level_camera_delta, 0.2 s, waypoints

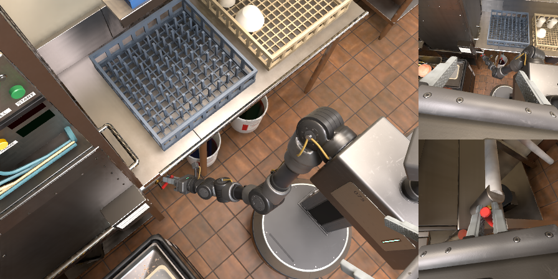R -184 1590 362, -87 40 29, 49 76 44, 15. L 273 638 32, -55 66 51, 78 17 61, 110. Camera 2305, 0 95 33, 100 0 0

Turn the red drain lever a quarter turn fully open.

R496494496516488496485 L500500500
